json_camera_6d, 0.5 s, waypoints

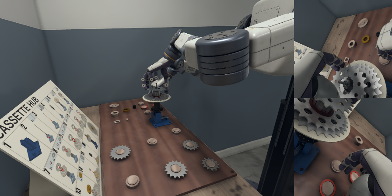R 69 8 863, 3 94 34, -95 13 -28, 54, tips 15 12 125, 24 82 126, 7 82 126, -10 41 66, -21 39 60. L 44 -48 705, 0 97 25, 94 9 -33, 82, tips 15 2 125, 24 -95 126, 7 -95 126, -10 -43 56, -22 -41 51. Base. Camera 1210, -5 -94 -34
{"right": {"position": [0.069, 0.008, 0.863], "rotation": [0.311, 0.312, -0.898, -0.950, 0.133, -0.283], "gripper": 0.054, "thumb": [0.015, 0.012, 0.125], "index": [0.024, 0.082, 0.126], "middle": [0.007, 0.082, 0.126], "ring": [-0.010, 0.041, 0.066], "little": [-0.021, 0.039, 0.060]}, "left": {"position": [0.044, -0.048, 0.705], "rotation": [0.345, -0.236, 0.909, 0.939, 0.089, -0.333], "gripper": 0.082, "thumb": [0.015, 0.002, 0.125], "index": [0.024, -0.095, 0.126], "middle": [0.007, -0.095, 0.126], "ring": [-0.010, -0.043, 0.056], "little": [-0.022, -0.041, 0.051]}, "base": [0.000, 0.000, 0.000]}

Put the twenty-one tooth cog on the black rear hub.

{"right": {"position": [0.069, 0.008, 0.864], "rotation": [0.311, 0.312, -0.898, -0.950, 0.133, -0.283], "gripper": 0.054, "thumb": [0.015, 0.013, 0.125], "index": [0.024, 0.082, 0.126], "middle": [0.007, 0.082, 0.126], "ring": [-0.010, 0.041, 0.066], "little": [-0.021, 0.040, 0.059]}, "left": {"position": [0.044, -0.040, 0.709], "rotation": [0.329, -0.237, 0.914, 0.944, 0.083, -0.318], "gripper": 0.068, "thumb": [0.015, -0.014, 0.126], "index": [0.023, -0.088, 0.127], "middle": [0.007, -0.086, 0.125], "ring": [-0.010, -0.043, 0.056], "little": [-0.021, -0.041, 0.051]}, "base": [0.000, 0.000, 0.000]}
